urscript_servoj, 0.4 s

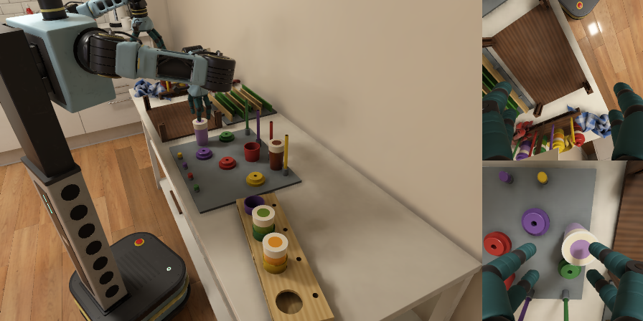R joints 72 45 -87 112 74 -86 1, 414 -139 161, -1 -1 -100, 38 92 -1, 59, tips 18 -37 131, 19 38 131, -19 37 131, -19 -37 131. L joints 87 51 -71 111 -88 107 -172, 444 199 347, 4 3 -100, -62 78 0, 112, tips 19 66 131, 19 -66 131, -19 -66 131, -19 66 131. Torso joints 751. Base. Camera -314 -1065 707, 59 59 -55, 68 -73 -5
servoj([1.2486, 0.7775, -1.5185, 1.9620, 1.2940, -1.5053, 0.0095]) # right
rq_move(121) # right
set_thumb([0.018, -0.037, 0.131]) # right
set_index([0.019, 0.038, 0.131]) # right
set_middle([-0.019, 0.037, 0.131]) # right
set_ring([-0.019, -0.037, 0.131]) # right
servoj([1.5254, 0.8874, -1.2391, 1.9375, -1.5419, 1.8648, -2.9993]) # left
rq_move(0) # left
set_thumb([0.019, 0.066, 0.131]) # left
set_index([0.019, -0.066, 0.131]) # left
set_middle([-0.019, -0.066, 0.131]) # left
set_ring([-0.019, 0.066, 0.131]) # left
set_torso([0.751])
set_base([0.000, 0.000, 0.0000])

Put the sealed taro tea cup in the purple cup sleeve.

servoj([1.2210, 0.6681, -1.5322, 1.8595, 1.2538, -1.4769, 0.0206]) # right
set_thumb([0.019, -0.037, 0.131]) # right
set_index([0.019, 0.037, 0.131]) # right
set_ring([-0.019, -0.038, 0.131]) # right
servoj([1.5250, 0.8885, -1.2384, 1.9384, -1.5407, 1.8641, -2.9992]) # left
